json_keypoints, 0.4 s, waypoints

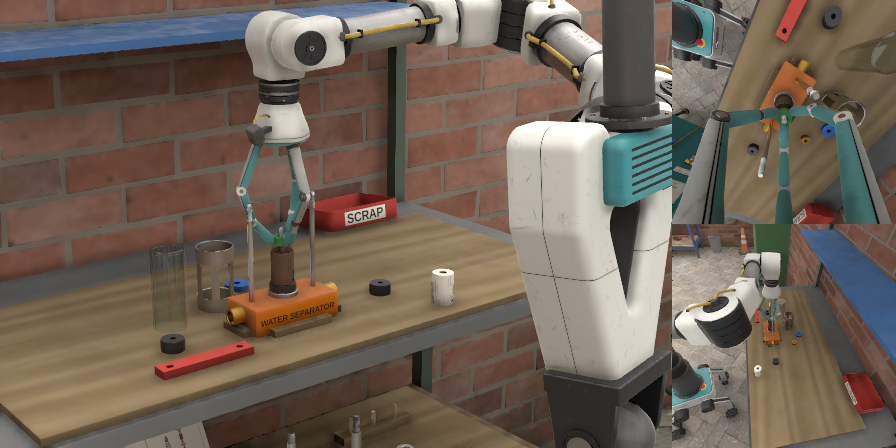R 590 -104 145, 0 0 -100, 98 -22 0, 20, tips 0 -15 198, 14 8 199, -14 8 199. Base. Camera -491 1066 637, 61 -74 -29, -77 -64 -1
{"arm": {"points": [589.6, -104.1, 264.9, 570.6, -99.6, 144.9, 609.2, -108.3, 145.0], "thumb": [0.0, -15.5, 198.1], "index": [14.5, 7.8, 198.7], "middle": [-14.4, 8.2, 198.7]}, "base": [0.0, 0.0, 0.000]}

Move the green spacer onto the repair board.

{"arm": {"points": [598.8, -132.8, 341.3, 587.1, -130.0, 221.2, 611.1, -135.4, 221.3], "thumb": [0.0, -2.2, 193.6], "index": [-4.3, -2.3, 190.8], "middle": [4.8, -2.9, 191.0]}, "base": [0.1, -0.1, 0.000]}
